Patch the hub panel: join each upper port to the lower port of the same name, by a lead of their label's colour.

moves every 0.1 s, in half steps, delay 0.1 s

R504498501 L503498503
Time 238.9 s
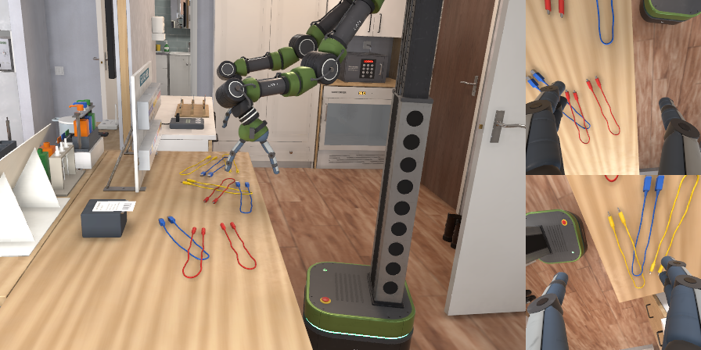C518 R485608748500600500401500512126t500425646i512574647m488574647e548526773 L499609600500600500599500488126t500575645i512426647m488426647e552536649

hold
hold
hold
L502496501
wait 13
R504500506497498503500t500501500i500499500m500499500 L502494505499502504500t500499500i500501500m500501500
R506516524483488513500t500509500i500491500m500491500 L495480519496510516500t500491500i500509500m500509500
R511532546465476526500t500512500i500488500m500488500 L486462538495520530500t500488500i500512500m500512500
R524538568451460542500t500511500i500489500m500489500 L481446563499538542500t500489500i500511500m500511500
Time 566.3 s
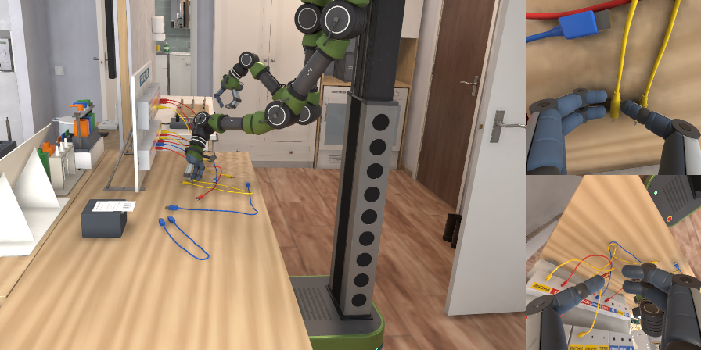C518 R465597779481594471583500445021t500480629i512519630m488518630e554592753 L441655694491600503469500405016t500517629i512484631m488484631e524578667

hold
Lt500496501i500504500m500505500
Li500505500
Lt500496501i500505500m500505500
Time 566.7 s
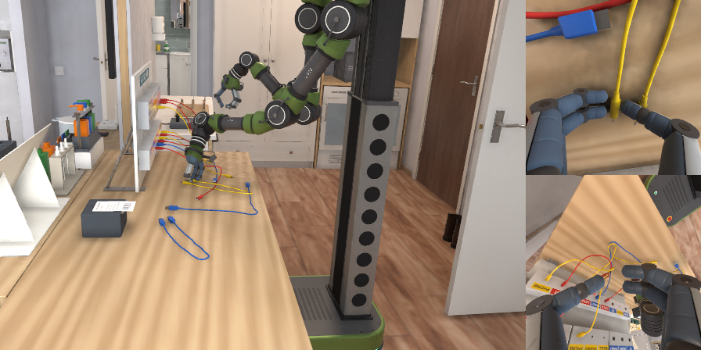C518 R465597779481594471583500445021t500480629i512519630m488518630e554592753 L441655693491600503469500405013t500516629i512485631m488486631e524578668

Lt500496501i500505500m500505500
Lt500500501i500505500m500501499
Lt500499500i500501500m500501499
Lt500498498i500501498m500502498
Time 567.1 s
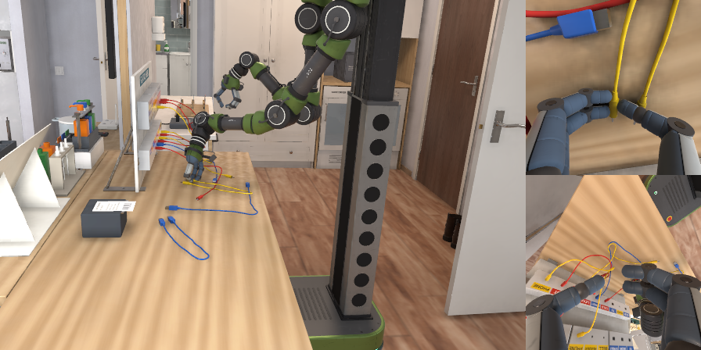C518 R465597779481594471583500445021t500480629i512519630m488518630e554592753 L441655693491600503469500405007t500513630i512490631m488489631e524578668

Lt500495497i500502498m500504498
Lt500495497i500503498
L504494498
L504484498
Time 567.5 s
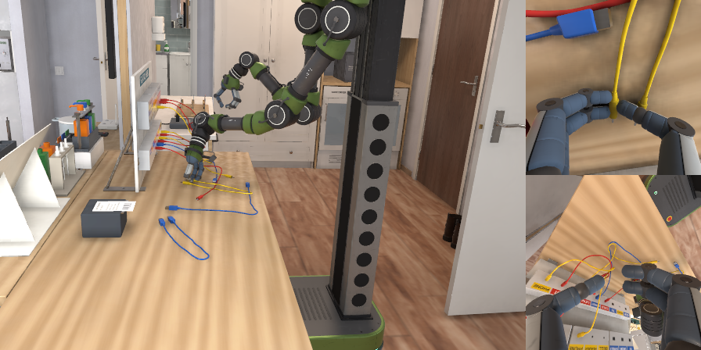C518 R465597779481594471583500445021t500480629i512519630m488518630e554592753 L441656693491600503469500405005t500512628i512490630m488490630e524578668

L504474498
L503468499
L501464498
L501462498
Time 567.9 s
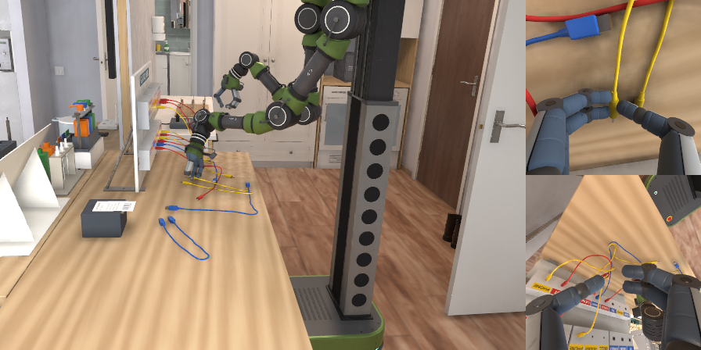C518 R465597779481594471583500445021t500480629i512519630m488518630e554592753 L441652693491600503469500405005t500512628i512490630m488490630e525579667

L501464498
L501468498
L501476498
L501484498
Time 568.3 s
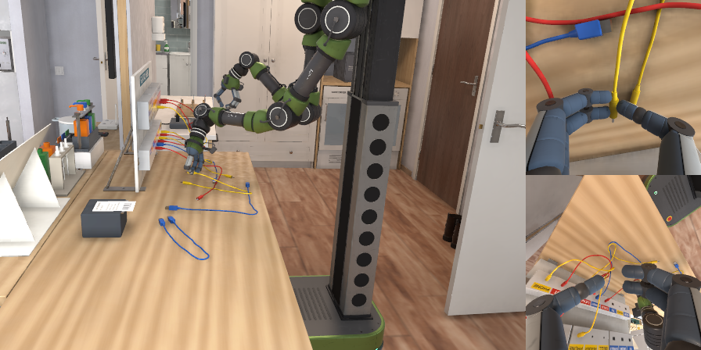C518 R465597779481594471583500445021t500480629i512519630m488518630e554592753 L441647693491600503469500405005t500512628i512490630m488490630e526580666

L503490499
hold
hold
hold
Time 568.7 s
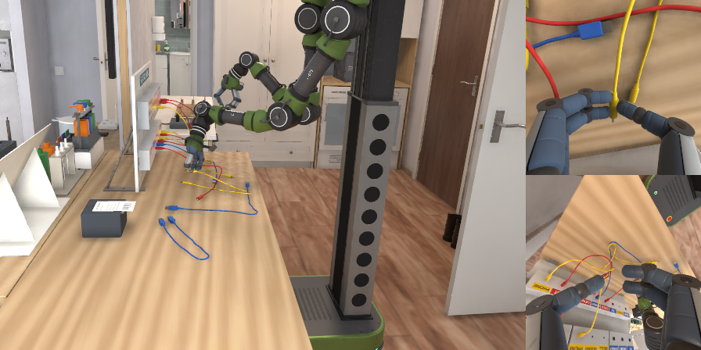C518 R465597779481594471583500445021t500480629i512519630m488518630e554592753 L441645694491600503469500405005t500512628i512490630m488490630e526580666

L512476501500504500500i500504498m500504498
L523450506500512500500t500494497i500505497m500505497
L539424517500526500500i500506497
L554410527500540500500m500505498
L571412545500556500500t500494497
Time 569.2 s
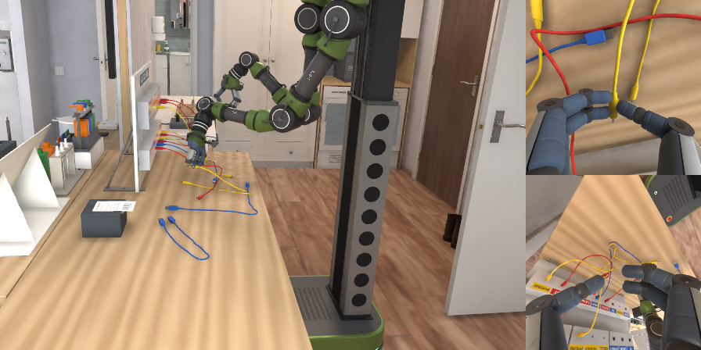C518 R465597779481594471583500445021t500480629i512519630m488518630e554592753 L443639695491600503464500407005t500512628i512490630m488490630e529581665

L587424560500568500500
L595446573500576500500m500506497
L598470580500580500500
L597496582500584500500
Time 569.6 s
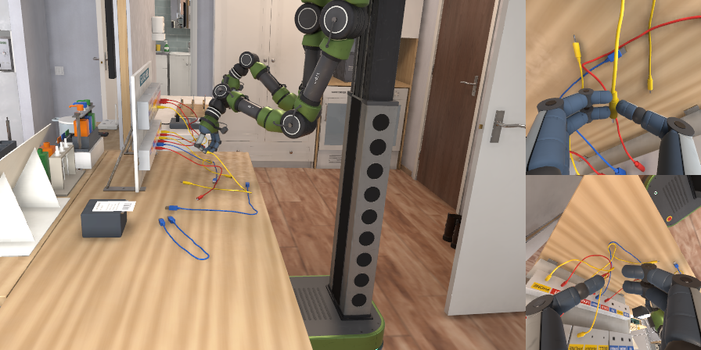C518 R465597779481594471583500445021t500480629i512519630m488518630e554592753 L456627703493600506435500424004t500512628i512490630m488490630e540586663

L597520582500584500500
L594542579500584500500
L592562575501582498500
L584582565501578498500
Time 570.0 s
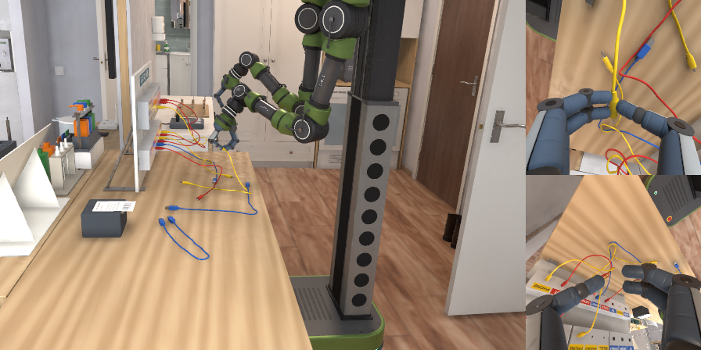C518 R465597779481594471583500445021t500480629i512519630m488518630e554592753 L471629717496600508408499461004t500512628i512490630m488490630e550589660

L575596557501572498500
L563600547501558498500
L550596536503544499500
L535578523503528499500
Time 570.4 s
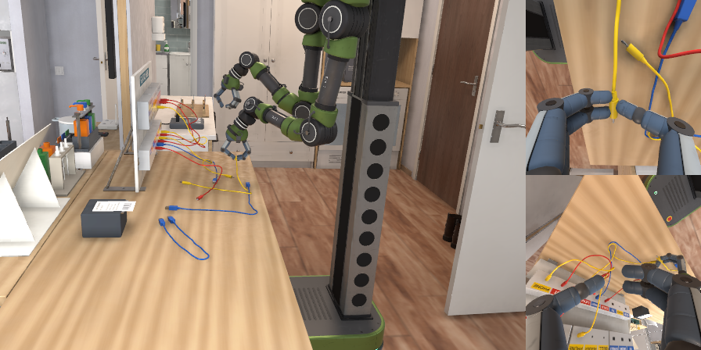C518 R465597779481594471583500445021t500480629i512519630m488518630e554592753 L484644728501600508400500503004t500512628i512490630m488490630e556591656

L521560512
L512540503
L507526500
hold
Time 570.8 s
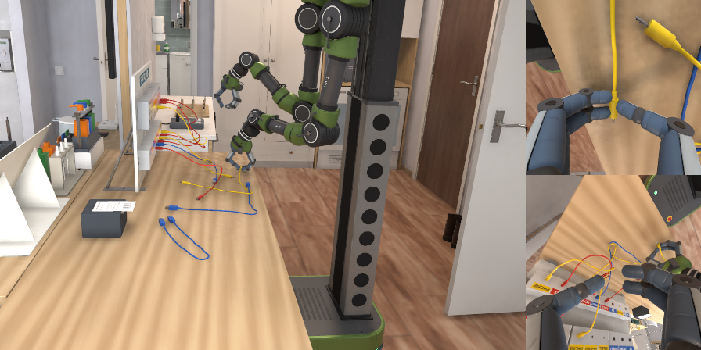C518 R465597779481594471583500445021t500480629i512519630m488518630e554592753 L487654730502600509401501512004t500512628i512490630m488490630e557591655

hold
hold
hold
L494496491499510502500
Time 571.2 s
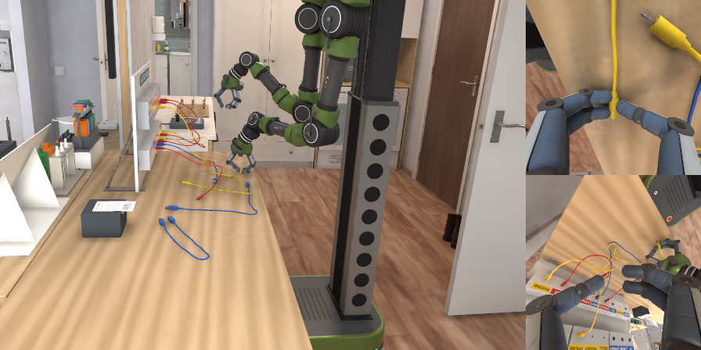C518 R465597779481594471583500445021t500480629i512519630m488518630e554592753 L487655730502600509401500512004t500512628i512490630m488490630e557591655

L489494483499518502500
L486496478500524500500
L487500479500524500500
L491502484502518501500
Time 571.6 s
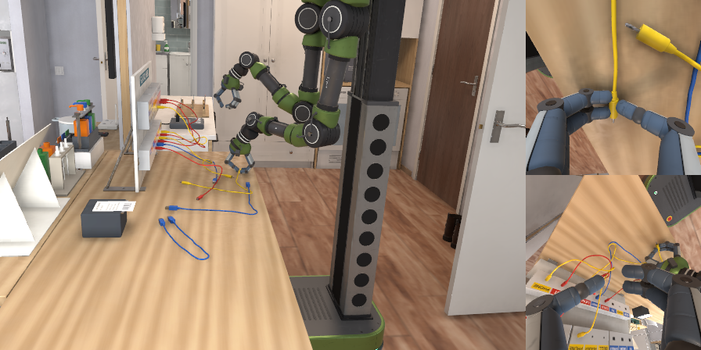C518 R465597779481594471583500445021t500480629i512519630m488518630e554592753 L486655728502600508402500521004t500512628i512490630m488490630e558591654

hold
hold
L501500498500502500500
hold
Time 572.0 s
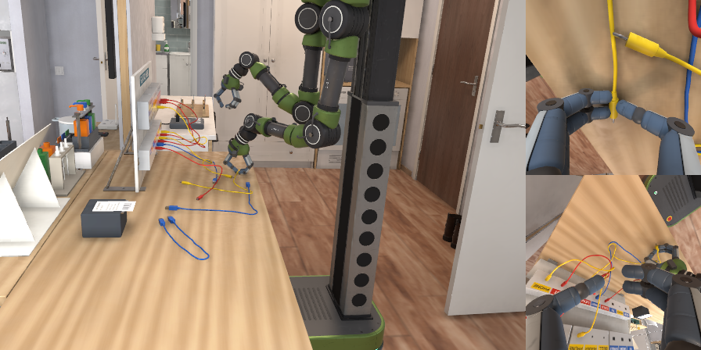C518 R465597779481594471583500445021t500480629i512519630m488518630e554592753 L485655727502600509404500528004t500512628i512490630m488490630e558591653

hold
Lt500496498i500505497m500504498
Lt500498499i500502499m500501499
Lt500501500i500499500m500499500
Lt500502500i500498500m500498500
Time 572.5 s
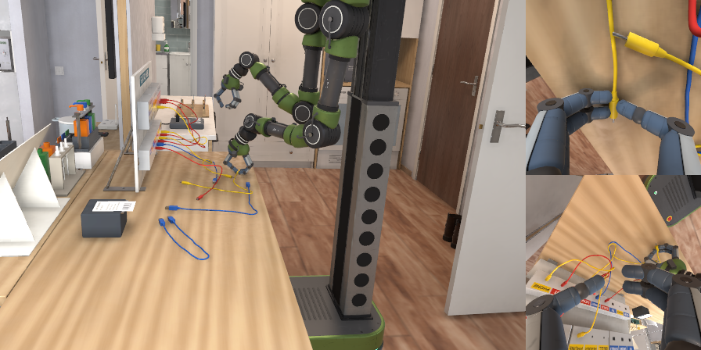C518 R465597779481594471583500445021t500480629i512519630m488518630e554592753 L485655726503600508404500528005t500512628i512490630m488490630e558591653

Lt500503500i500497500m500497500
Lt500504500i500496500m500496500
Lt500506500i500494500m500494500
Lt500504501m500495500
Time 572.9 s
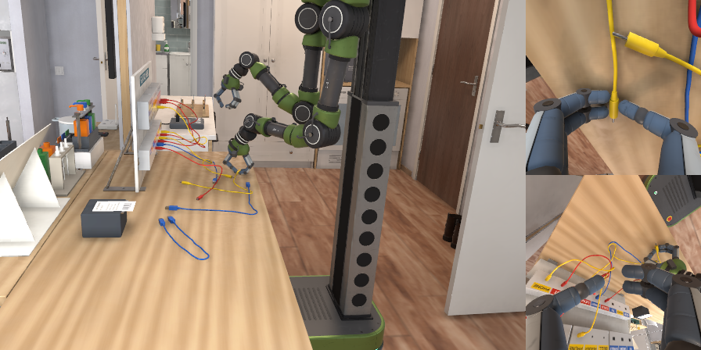C518 R465597779481594471583500445021t500480629i512519630m488518630e554592753 L485655727503600508404500528011t500516628i512487630m488487630e558591653

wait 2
Li500499500
hold
R502500494 Lt500501501
R501506474
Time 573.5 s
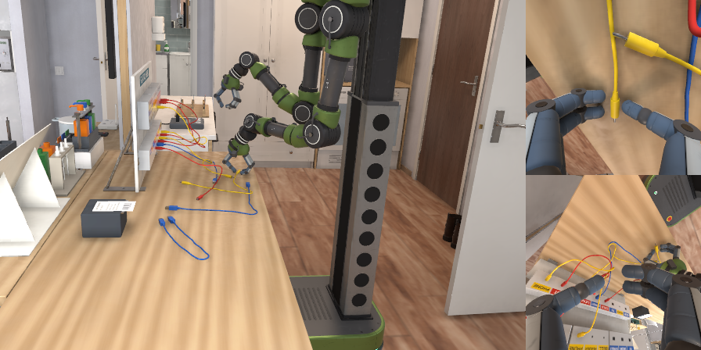C518 R465597779481594471583500445021t500480629i512519630m488518630e554592753 L485655727503600508404500528020t500519629i512482630m488482631e558591653

R499514447 L502494497
R496522416503498499500 L503474492
R494528390504498498500 L502450482
R493534370505496496500 L503430456502496501500
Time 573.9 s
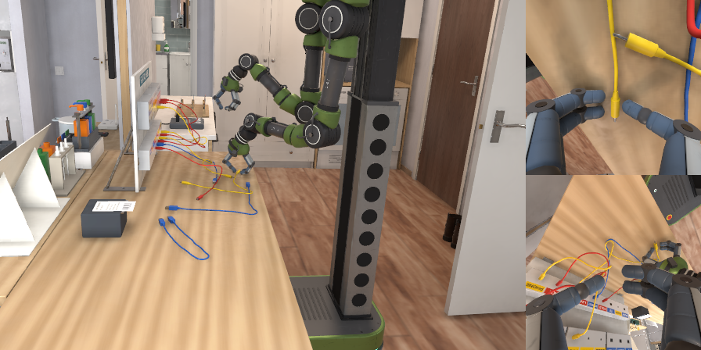C518 R464599773482594471584500445021t500480629i512519630m488518630e557592751 L485654726503600508404500528021t500520630i512482630m488482631e558591653

R490538356505496496500 L502424425503490499500
R490540349505496496500 L502424393503484499500
R489542346505494496500 L503430370504476498500
R491542345506494494500 L503434358507470497500
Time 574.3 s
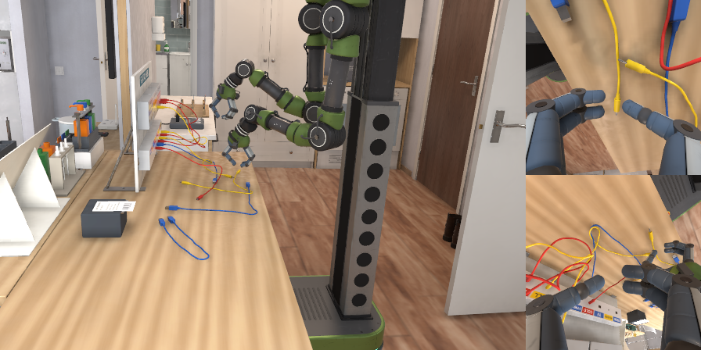C518 R463605752484595474585499447021t500480629i512519630m488518630e562592753 L485643717502599510403500524021t500520630i512482630m488482631e563592647

R491542345508494496500 L505438352508466498500
R491540345508494496500 L506440350507462500500
R491540345508492496500 L507442349507460500500
R491540345508492496500 L505442347509456501500
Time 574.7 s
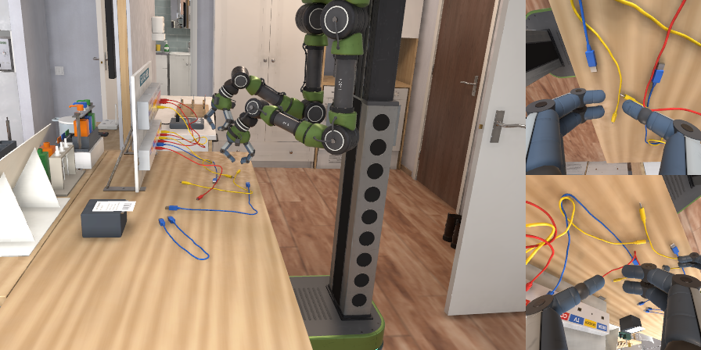C518 R461612727488597478586499449021t500480629i512519630m488518630e558592754 L485633694501599515400500506021t500520630i512482630m488482631e574592639

R489542344508492496500 L505442347509454501500
R488542345508494496500 L505442347511452502500
R489542346507494493500 L505442347511452502500
R489542346507494493500 L504442349509452504500
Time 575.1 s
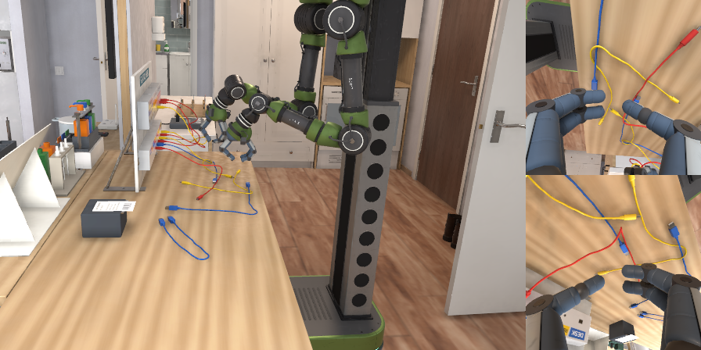C518 R459619703492598482588499453021t500480629i512519630m488518630e547592749 L485624670496598520402500482021t500520630i512482630m488482631e585590638

R489542346506494494500 L504444349508452503500
R489542346508494496500 L504444349507454504500
R491544347507494497500 L506444347507454504500
R491548352505494496500 L505442347507456504500
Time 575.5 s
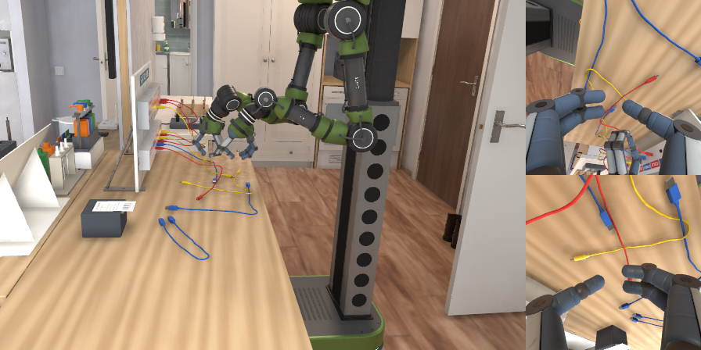C518 R456627675496599487590498456021t500480629i512519630m488518630e533587732 L486614643488596524411500454021t500520630i512482630m488482631e588590646

R492552360504494498500 L504442349507460504500
R493560385504496498500 L503442351504464505500
R497566411 L504446356504468505500
R498562446 L506450369502472504500
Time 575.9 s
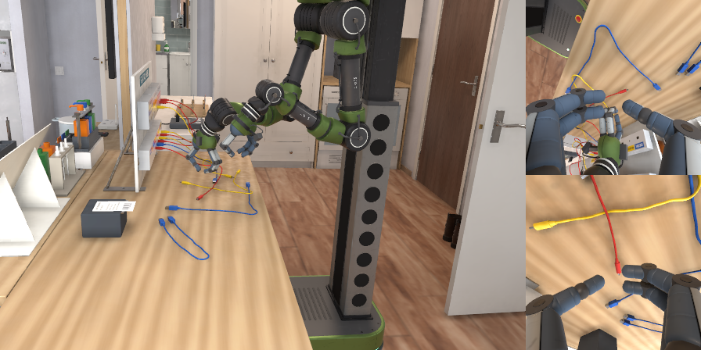C518 R455634656498599490591498458021t500480629i512519630m488518630e527582720 L486606622481595525422500438021t500520630i512482630m488482631e581591650

R502552472 L506456386502478504500
R501538491 L506462408
R501524498 L503470430500492500500
L503480456
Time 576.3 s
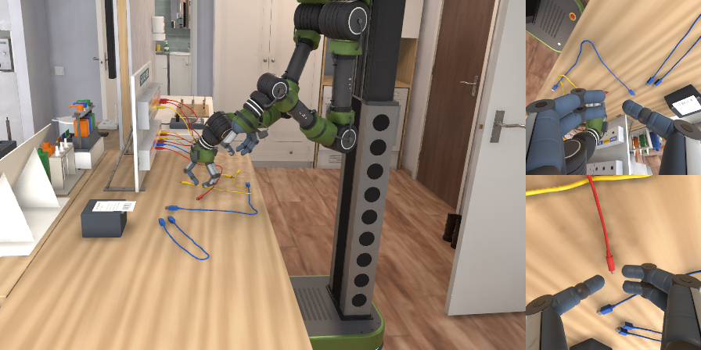C518 R454644648498600491591498458021t500480629i512519630m488518630e524579714 L486599602476594524430500428021t500520630i512482630m488482631e570592646

hold
hold
hold
R502500504
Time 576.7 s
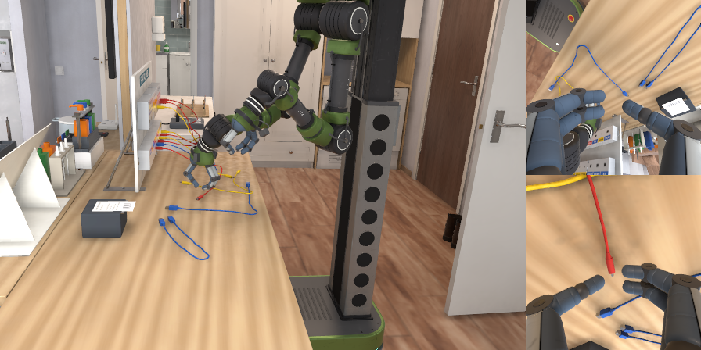C518 R454645648498600490591498458021t500480629i512519630m488518630e524578714 L486597597476594524432500427021t500520630i512482630m488482631e566592643

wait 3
R502498501
hold
R501498503 L501498506
hold
R501498506
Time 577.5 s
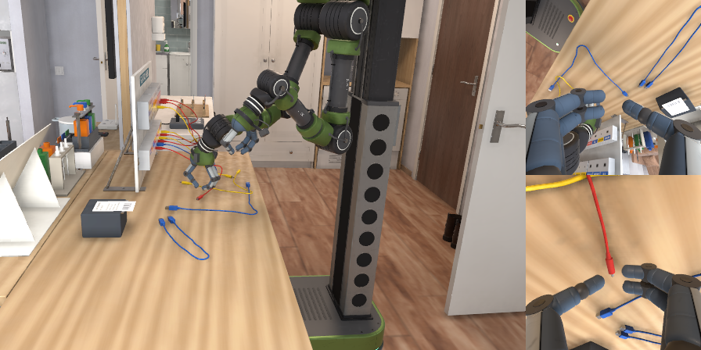C518 R454645648498600490591498458021t500480629i512519630m488518630e524578714 L486597597476594523432500427021t500520630i512482630m488482631e566592643

hold
hold
hold
R501520506500492500500
R500540507500484500500
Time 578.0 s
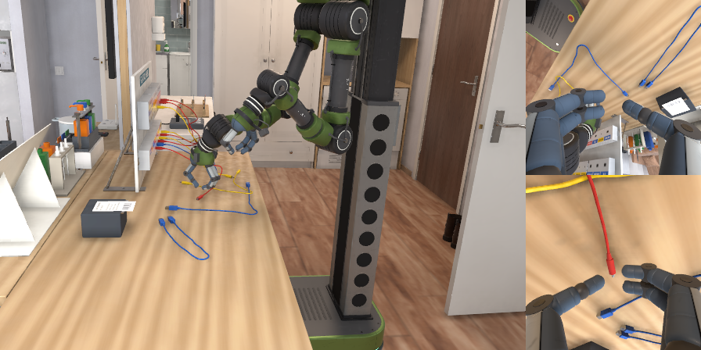C518 R454645649498600490591498458021t500480629i512519630m488518630e524579715 L486597597476594523432500427021t500520630i512482630m488482631e567592643

R502550508
R501546506498490499500
R501534503
R502526501
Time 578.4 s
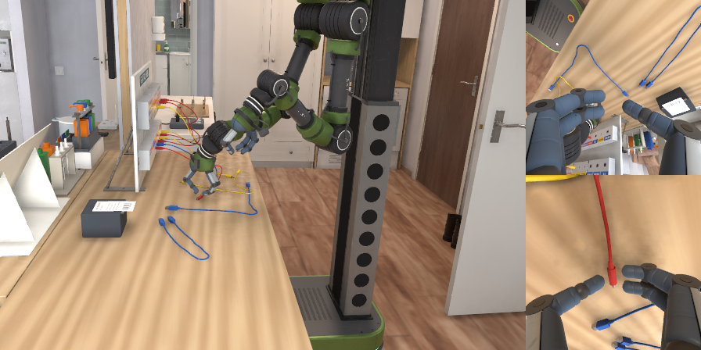C518 R454652650499600490593497464021t500480629i512519630m488518630e524579715 L486597597476594523432500427021t500520630i512482630m488482631e567592643

R502516501
R502510501
R503506502
R503506502500500500500
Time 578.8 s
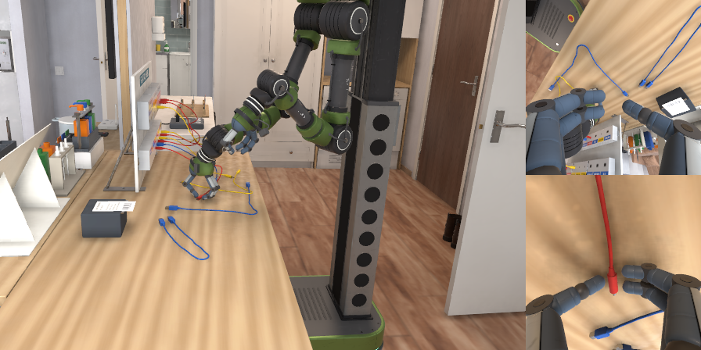C518 R454655649499599490594497465021t500481629i512519630m488518630e523578715 L486597597476594523432500427021t500520630i512482630m488482631e567592643

hold
hold
Rt500498502
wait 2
Rt500503501i500495500m500495500
hold
Rt500504501i500495500m500495500
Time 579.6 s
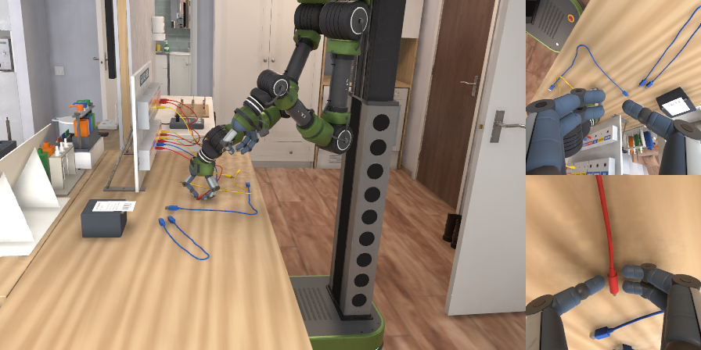C518 R454655650499600490594498465019t500482628i512518630m488518630e523578715 L486597597476594523432500427021t500520630i512482630m488482631e566592643

Rt500503501i500495500m500495500
Rt500503501i500495500m500495500
Rt500503501i500495500m500495500
Rt500498501i500495500m500501500
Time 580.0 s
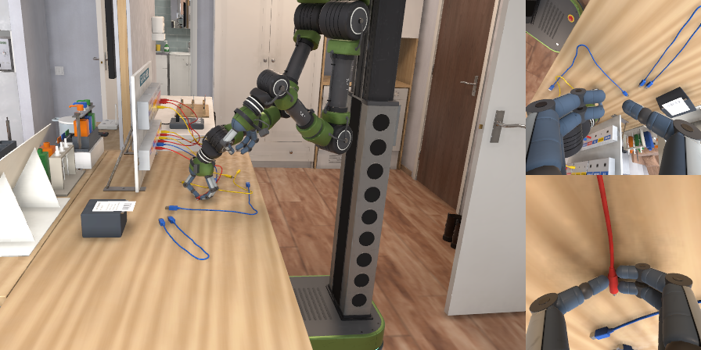C518 R454655649499600490594498465008t500486628i512511631m488511631e523578715 L486597597476594523432500427021t500520630i512482630m488482631e566592643

Rt500500501i500500499m500499499
Rt500502499i500499499m500497498
Rt500505498i500498498m500495498
R503500502m500496498
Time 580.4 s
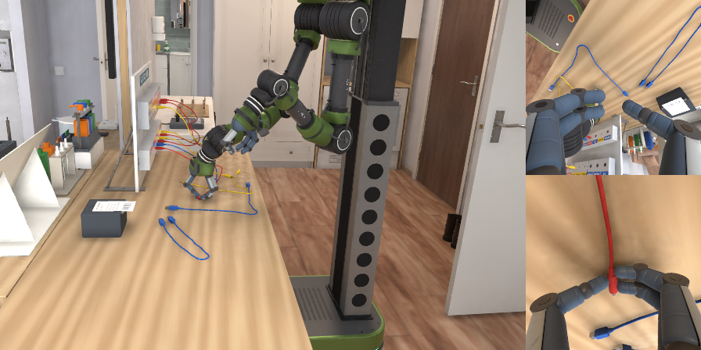C518 R454655649499600490594497465008t500486628i512510630m488511631e523578714 L486597597476594523432500427021t500520630i512482630m488482631e566592643

R503490502
R503480502i500497499
R503470502
R503464502
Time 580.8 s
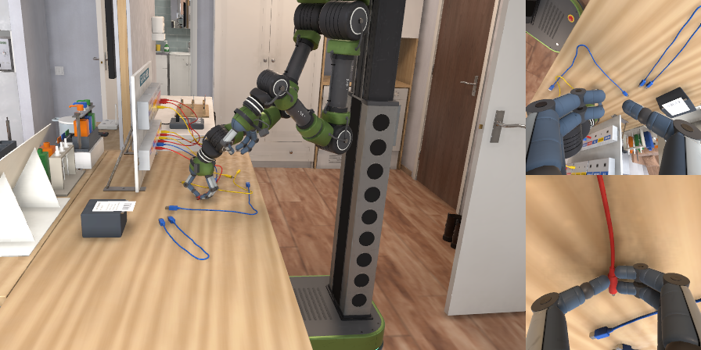C518 R454655649499600490594497465006t500487628i512510630m488510630e523579715 L486597597476594523432500427021t500520630i512482630m488482631e566592643

R503462502
R502464501
R502466501
R499472502
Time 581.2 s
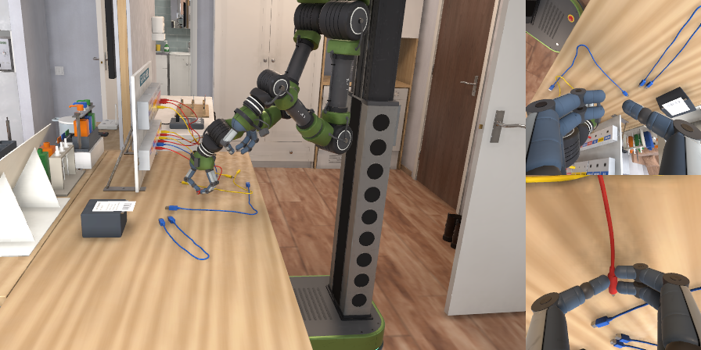C518 R454649650499599490594497465006t500487628i512510630m488510630e524579716 L486597597476594523432500427021t500520630i512482630m488482631e566592643

R501480503
R501486503
R502492501
hold
